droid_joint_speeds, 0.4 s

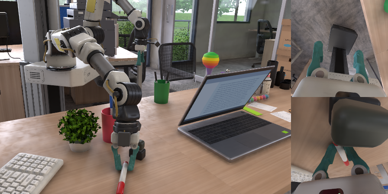R joints 51 75 21 43 -36 53 -128, 482 -619 765, 6 -27 -96, 99 17 1, 15. L joints -20 2 -9 131 0 47 11, 351 120 906, 0 0 -100, 0 -100 0, 72. Torso joints 570. Camera 651 -1212 1171, -19 93 -32, 98 21 3

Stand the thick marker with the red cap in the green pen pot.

[0.03, -0.22, 0.01, 0.16, 0.02, 0.05, 0.02, 1.00, 0.00, -0.01, 0.00, 0.01, 0.00, 0.00, 0.00, 0.00, 0.000]
